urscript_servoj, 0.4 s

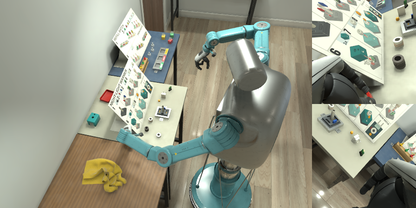R joints 78 82 -83 119 79 -68 20, 370 -364 201, -33 -10 -94, 89 31 -34, 17, tips 15 24 124, 15 69 126, 6 44 74. L joints 47 24 -35 50 73 -61 -40, 567 222 39, -14 -15 -98, -75 66 1, 3, tips 15 -34 124, 15 -60 126, 7 -44 66. Torso joints 416. Base. Camera -59 880 1419, 35 -53 -77, -87 -50 -6
servoj([1.3683, 1.4347, -1.4546, 2.0803, 1.3834, -1.1815, 0.3410]) # right
rq_move(210) # right
set_thumb([0.015, 0.024, 0.124]) # right
set_index([0.015, 0.069, 0.126]) # right
set_middle([0.006, 0.044, 0.074]) # right
servoj([0.8220, 0.4259, -0.6031, 0.8768, 1.2696, -1.0631, -0.7035]) # left
rq_move(248) # left
set_thumb([0.015, -0.034, 0.124]) # left
set_index([0.015, -0.060, 0.126]) # left
set_middle([0.007, -0.044, 0.066]) # left
set_torso([0.416])
set_base([0.000, 0.000, 0.0000])

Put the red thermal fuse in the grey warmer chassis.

servoj([1.3681, 1.4345, -1.4547, 2.0793, 1.3835, -1.1810, 0.3402]) # right
servoj([0.7286, 0.5057, -0.6580, 1.3509, 0.9836, -1.1195, -0.0060]) # left
rq_move(255) # left
set_thumb([0.015, -0.043, 0.123]) # left
set_index([0.016, -0.052, 0.124]) # left
set_middle([0.007, -0.044, 0.064]) # left
set_base([0.000, 0.000, -0.0001])
